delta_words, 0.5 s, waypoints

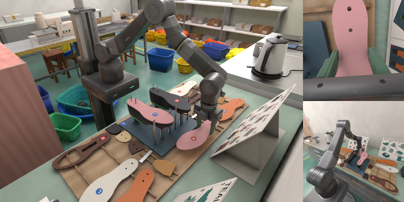R 221 588 636, 2 100 2, 71 0 -71, 55. Base. Camera 650, -2 56 83, 100 3 0

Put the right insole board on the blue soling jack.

R left 14 up 121 away 14 ccw 8 close 2 B500500500
